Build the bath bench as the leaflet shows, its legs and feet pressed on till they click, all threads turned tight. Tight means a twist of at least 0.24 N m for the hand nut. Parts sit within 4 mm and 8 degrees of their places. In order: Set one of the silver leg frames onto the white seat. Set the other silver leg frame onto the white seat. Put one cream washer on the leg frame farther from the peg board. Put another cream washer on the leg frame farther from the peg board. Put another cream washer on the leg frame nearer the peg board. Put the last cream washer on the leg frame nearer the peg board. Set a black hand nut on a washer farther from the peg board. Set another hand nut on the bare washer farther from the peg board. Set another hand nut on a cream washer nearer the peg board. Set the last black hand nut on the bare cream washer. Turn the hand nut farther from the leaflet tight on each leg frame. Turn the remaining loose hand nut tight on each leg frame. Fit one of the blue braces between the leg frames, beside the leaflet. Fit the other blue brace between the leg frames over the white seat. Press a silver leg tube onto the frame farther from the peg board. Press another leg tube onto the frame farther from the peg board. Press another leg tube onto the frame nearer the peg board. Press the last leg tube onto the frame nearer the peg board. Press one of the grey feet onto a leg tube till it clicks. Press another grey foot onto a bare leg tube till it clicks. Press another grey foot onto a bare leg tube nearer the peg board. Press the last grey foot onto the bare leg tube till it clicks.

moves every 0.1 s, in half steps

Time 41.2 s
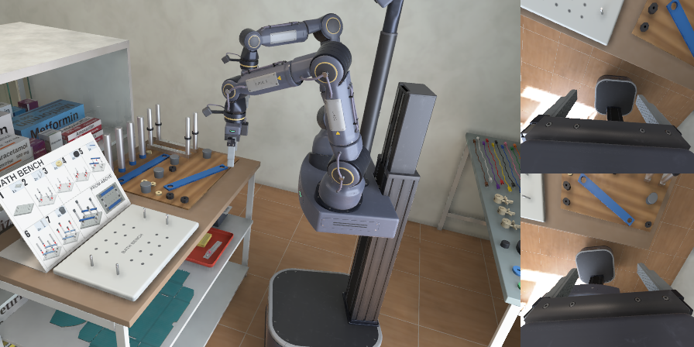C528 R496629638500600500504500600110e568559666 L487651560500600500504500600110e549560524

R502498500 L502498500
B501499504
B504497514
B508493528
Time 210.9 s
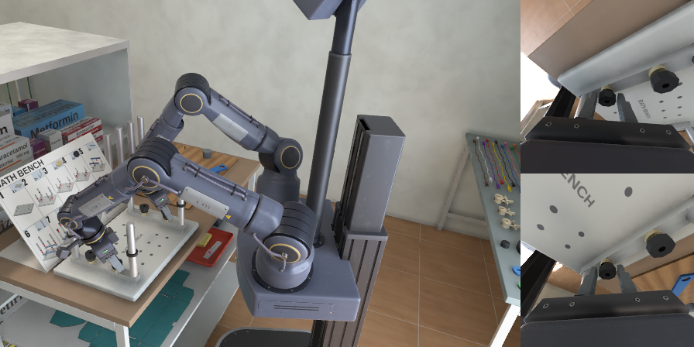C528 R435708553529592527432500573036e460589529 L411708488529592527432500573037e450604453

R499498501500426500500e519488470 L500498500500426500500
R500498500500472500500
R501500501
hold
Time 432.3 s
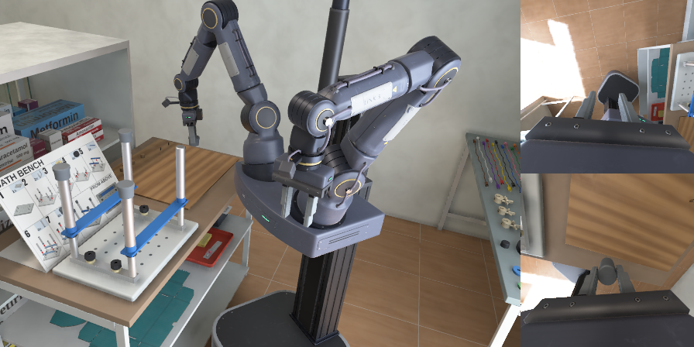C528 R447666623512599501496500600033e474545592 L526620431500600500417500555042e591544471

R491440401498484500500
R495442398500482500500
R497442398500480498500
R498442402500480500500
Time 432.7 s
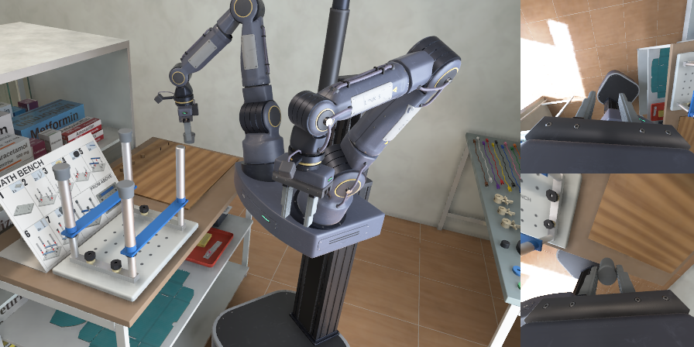C528 R446654602512599502483500599033e494541602 L526620431500600500417500555042e591544471

R498442403500480500500
R499440399500480500500
R501442401500482498500
R502442396498480500500
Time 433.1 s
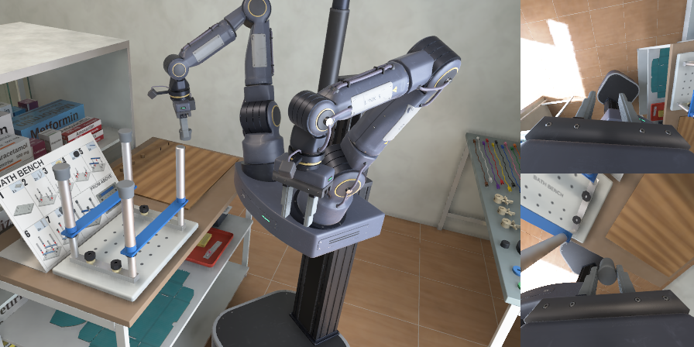C528 R445643582512599504470499595033e498543610 L526620431500600500417500555042e591544471

R505444398498480500500
R505444400498482500500
R506446402500482498500
R507450405500484498500
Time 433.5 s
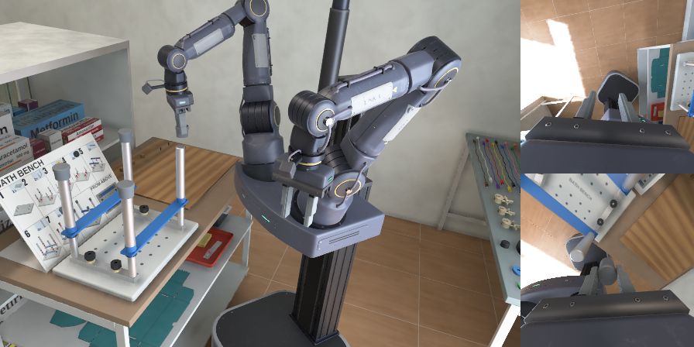C528 R446631561511599506457499590033e494541604 L526620431500600500417500555042e591544471

R506460420498486500500
R506472436498488500500
R503494464
R501514489
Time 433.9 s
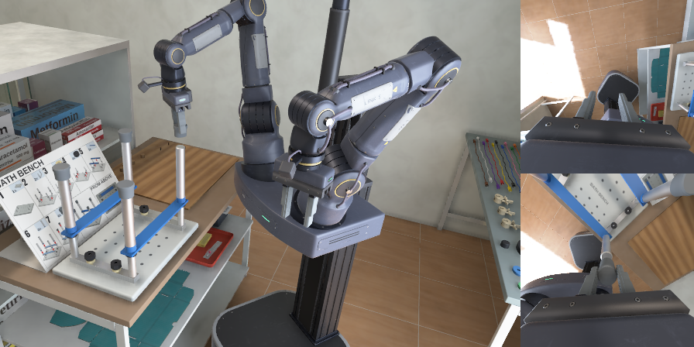C528 R447625548511599506450500587033e492539597 L526620431500600500417500555042e591544471

R500520502
R501516504
R500508502
hold
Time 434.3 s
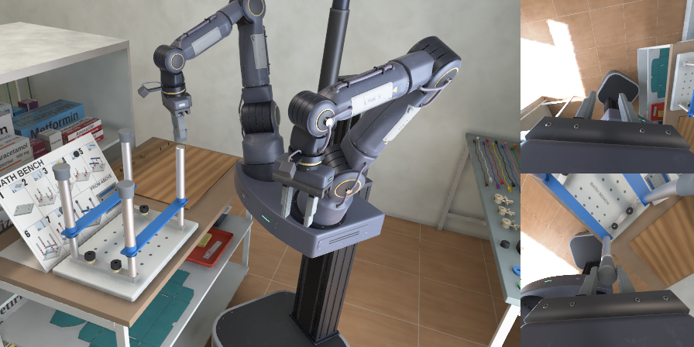C528 R447629548511599506450500587033e491539595 L526620431500600500417500555042e591544471

hold
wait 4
R501500504
hold
hold
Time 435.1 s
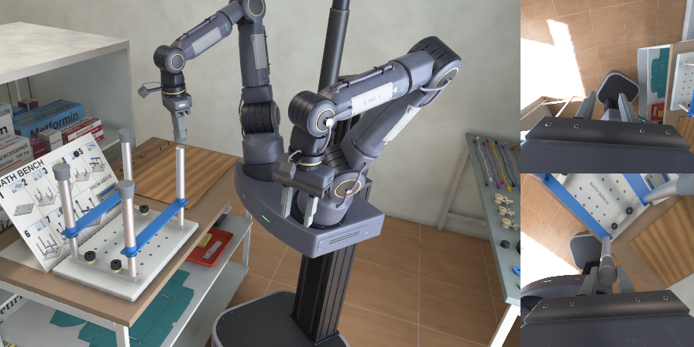C528 R447629548511599506450500587033e492539595 L526620431500600500417500555042e591544471

hold
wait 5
R502506500
R502514500
R500520500
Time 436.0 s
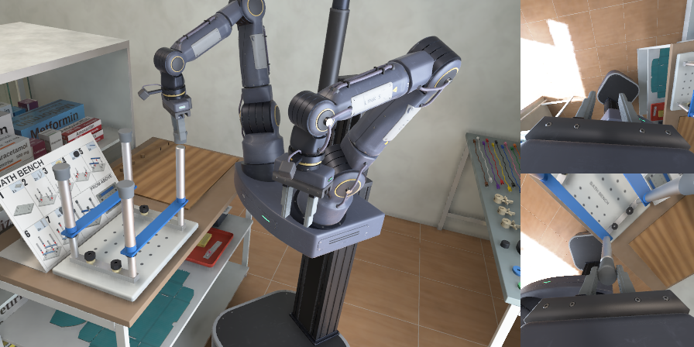C528 R447631548511599506450500587033e491539594 L526620431500600500417500555042e591544471

R500518500
R500516500
R502514501
R502514501
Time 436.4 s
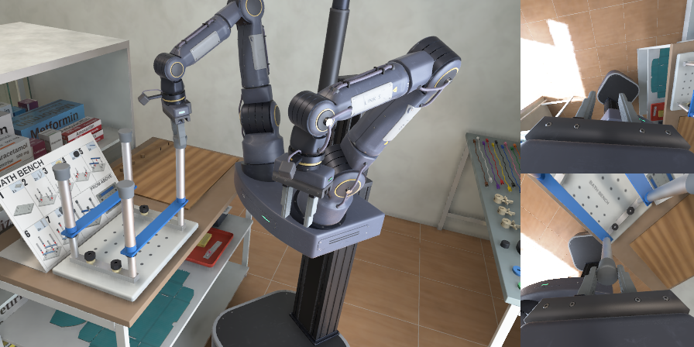C528 R447634548511599506450500587036e490539592 L526620431500600500417500555042e591544471

R500514502
R500524502
R500536502
R500540500
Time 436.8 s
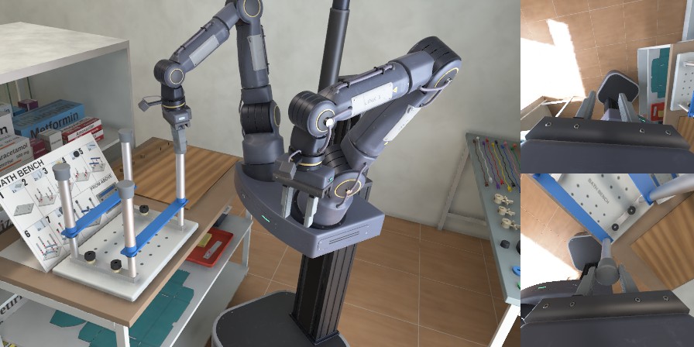C528 R447640548511599506450500587040e489539589 L526620431500600500417500555042e591544471

R502528500
R502524501
R500528502
R500530502
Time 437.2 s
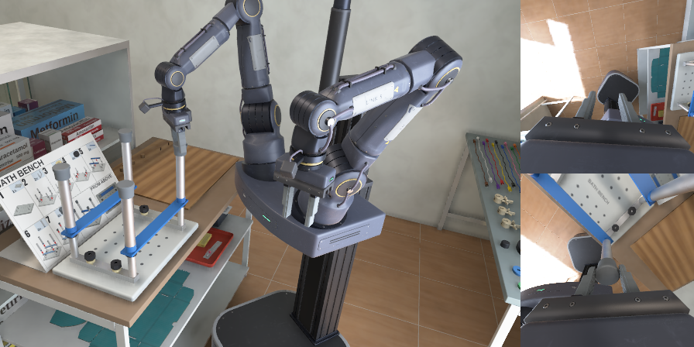C528 R447640548510599506450500587042e488538588 L527620431500600500417500555042e591544471

R500528502
R500518502
R500508502
R500502500
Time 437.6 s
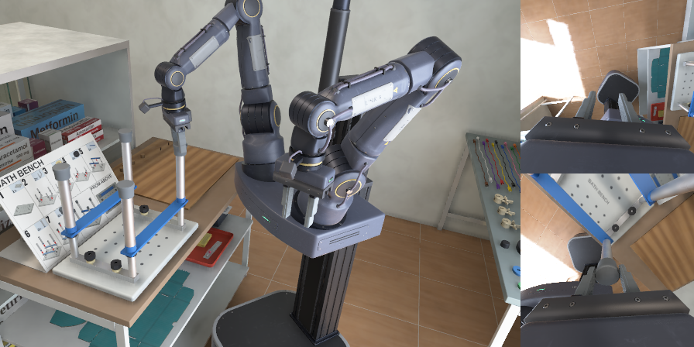C528 R447640548510599506450500587042e489539588 L526620431500600500417500555042e591544471

R500498500
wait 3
R500494500
R500492500
R500490500
hold
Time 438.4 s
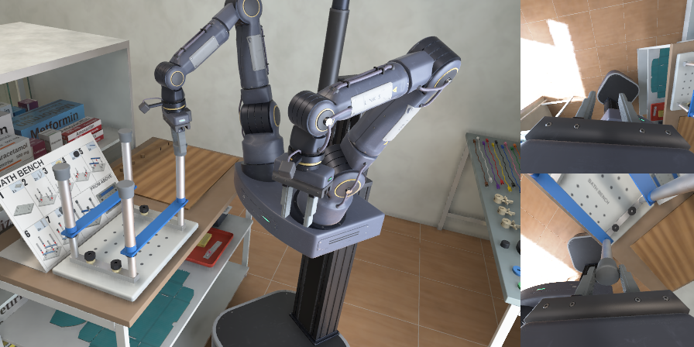C528 R447640548510599506450500587042e489539589 L526620431500600500417500555042e591544471

hold
hold
R502498501
hold
hold
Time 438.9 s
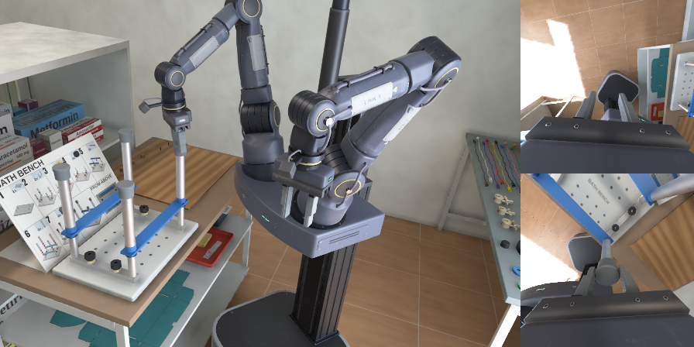C528 R447640548510599506450500587042e489539589 L526620431500600500417500555042e591544471

R500498502500500500500
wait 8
R500500502500500500520
hold
hold
hold
hold
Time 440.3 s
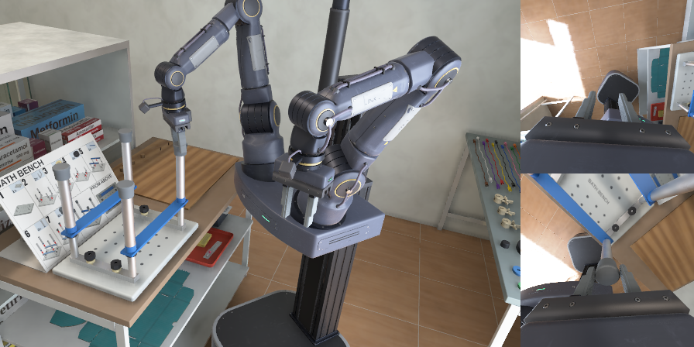C528 R447640548510599506450500587052e489539589 L526620431500600500417500555042e591544471

hold
R502496501
R502470501
R502442501
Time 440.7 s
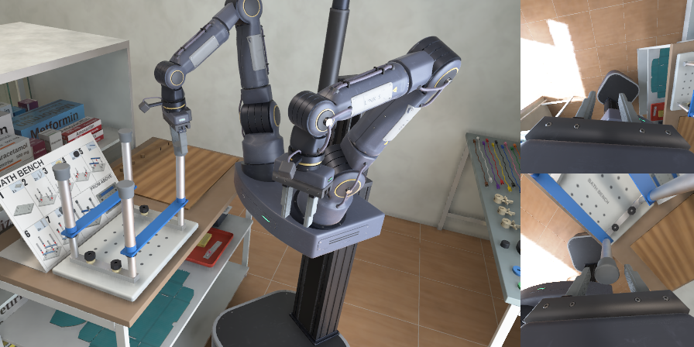C528 R447638548510599506450500587062e489539590 L526620431500600500417500555042e591544471

R502438522
R502454549
R500464574
R501468586
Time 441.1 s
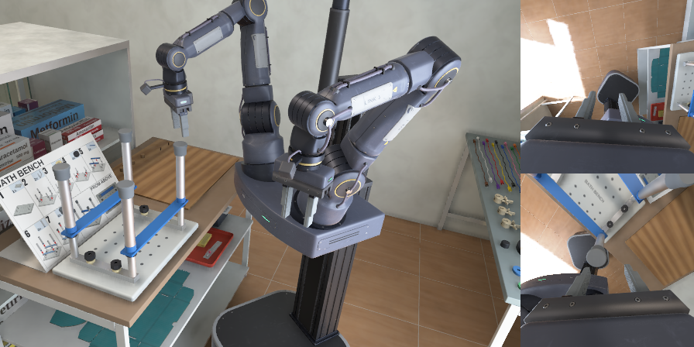C528 R447628556510599506450500587062e494541603 L526620431500600500417500555042e591544471

R501474595
R503484594
R501494595
R499502593
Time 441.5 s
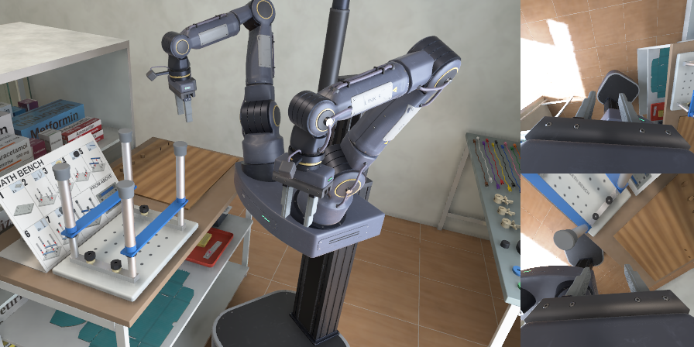C528 R447624576510599505450500587062e501547619 L526620431500600500417500555042e591544471

R499506585e527524543
R498508573e523520533
R499504546e513512519
R501500518502500500500e505504505
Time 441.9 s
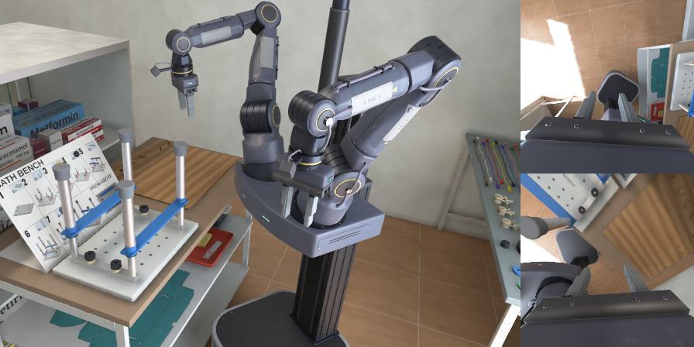C528 R447626591510599505450500587062e506551626 L526620431500600500417500555042e591544471

hold
hold
hold
hold
R500500498
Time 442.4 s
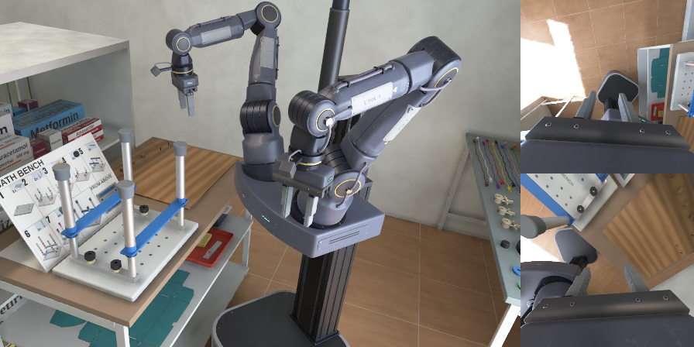C528 R447625591511599506450500587062e506551626 L526620431500600500417500555042e591544471

hold
hold
hold
hold
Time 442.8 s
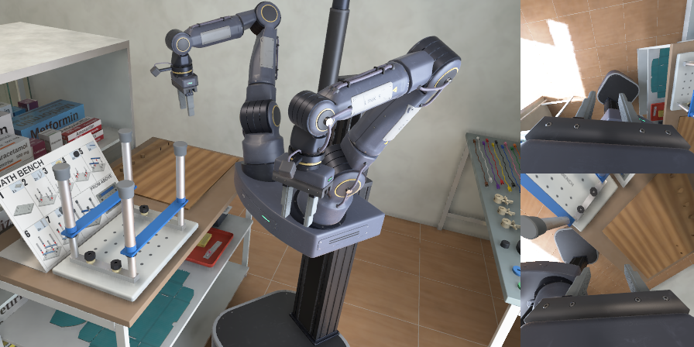C528 R446626591511599506450500587062e506551625 L526620431500600500417500555042e591544471

hold
hold
hold
hold
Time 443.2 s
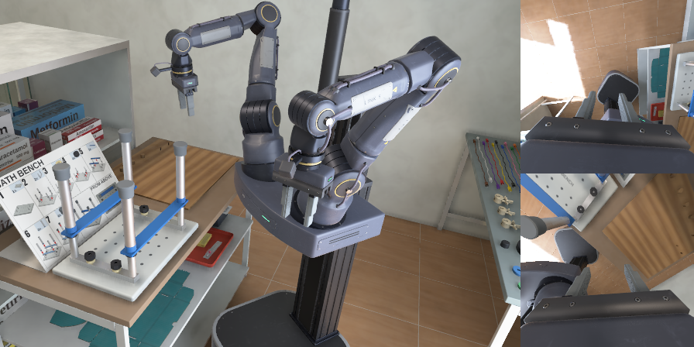C528 R446626591511599506450500587062e506551625 L526620431500600500417500555042e591544471

done
